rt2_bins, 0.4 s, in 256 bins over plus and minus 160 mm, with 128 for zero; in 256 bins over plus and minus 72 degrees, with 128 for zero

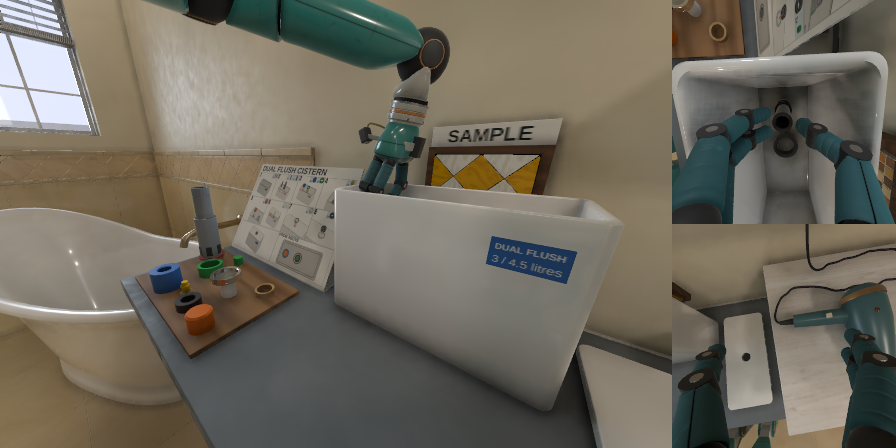R 457 -246 1115, 58 -1 -81, -2 -100 0, 126, tips 0 -75 146, 12 74 147, -12 74 147. L 530 308 983, -2 23 -97, 100 1 -2, 26, tips 0 22 145, 12 -22 147, -12 -20 146. Base. Head 46 17. Camera 174 67 1078, 67 68 -30, 72 -70 0

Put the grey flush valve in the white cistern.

0 128 128 128 128 128 128 0 128 128 128 128 128 128 128 128 128 110 167 185 122 121 165 158 128 138 128 128 120 127 128 118 128 128 128 128 128 128
